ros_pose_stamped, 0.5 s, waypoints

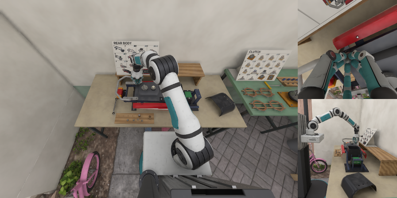R 671 298 194, 4 6 -100, -99 -15 -4, 20, tips 0 -18 147, 17 -6 146, 11 14 146, -10 15 146, -17 -6 146. Base. Head 0 57. Camera 13 189 906, 54 0 -84, 0 -100 0
pose: {position: {x: 0.6711, y: 0.2980, z: 0.1937}, orientation: {x: -0.760, y: 0.649, z: 0.004, w: 0.033}}
gripper: {position: 0.0196}
thumb: {thumb_x: 0.0000, thumb_y: -0.0177, thumb_z: 0.1467}
index: {index_x: 0.0171, index_y: -0.0056, index_z: 0.1465}
middle: {middle_x: 0.0105, middle_y: 0.0140, middle_z: 0.1462}
ring: {ring_x: -0.0104, ring_y: 0.0148, ring_z: 0.1464}
little: {little_x: -0.0174, little_y: -0.0057, little_z: 0.1464}
base: {forward: 0.0000, left: 0.0000, turn_left: 0.000}
head: {pan: 0.001, tilt: 0.996}

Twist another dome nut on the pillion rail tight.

pose: {position: {x: 0.6712, y: 0.2980, z: 0.1937}, orientation: {x: -0.758, y: 0.651, z: 0.004, w: 0.033}}
gripper: {position: 0.0073}
thumb: {thumb_x: 0.0000, thumb_y: -0.0102, thumb_z: 0.1468}
index: {index_x: 0.0107, index_y: -0.0039, index_z: 0.1467}
middle: {middle_x: 0.0066, middle_y: 0.0092, middle_z: 0.1464}
ring: {ring_x: -0.0067, ring_y: 0.0094, ring_z: 0.1465}
little: {little_x: -0.0110, little_y: -0.0032, little_z: 0.1465}
base: {forward: 0.0001, left: 0.0000, turn_left: 0.000}
